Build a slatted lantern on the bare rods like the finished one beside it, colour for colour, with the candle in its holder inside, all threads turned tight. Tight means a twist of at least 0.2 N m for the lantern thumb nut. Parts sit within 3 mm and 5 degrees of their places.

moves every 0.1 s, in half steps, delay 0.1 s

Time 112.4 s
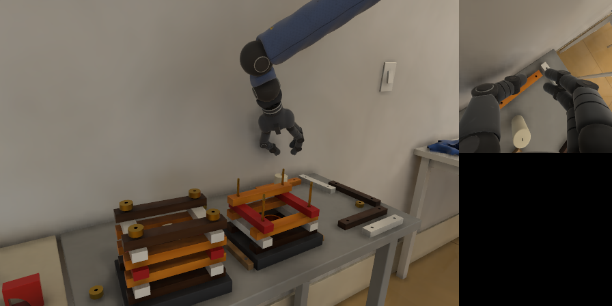C518 R549576510534581548594470485032t500472677i515527678m485527678e607443461

R501480498
R499492497
hold
hold
R502510496
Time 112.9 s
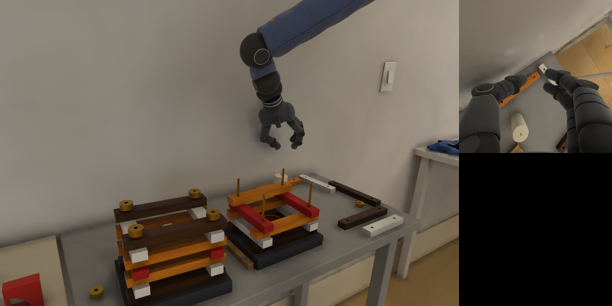C518 R549574510534581548594469485032t500472677i515527678m485527678e608442460

R501526498
R501550498
R499568497
R499576497e470550509
R500572496
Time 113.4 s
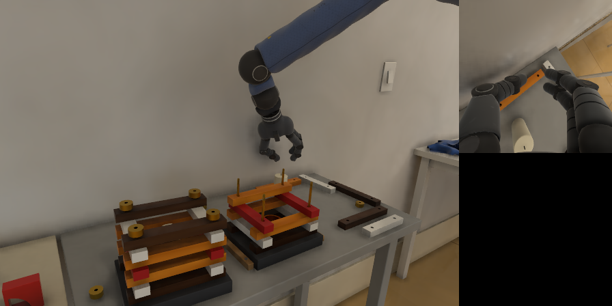C518 R549587510534581547594469485032t500472677i515527678m485527678e605449462

R500554496
R502534496
R502516496
hold
hold
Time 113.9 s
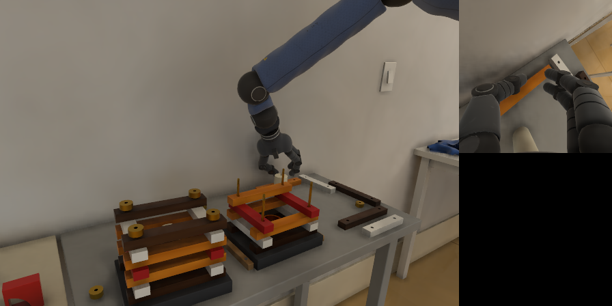C518 R549598510534581548594469485032t500472677i515527678m485527678e600456463

hold
R501482498
R501466498
R499442497
R499424497
R500416496e514458489
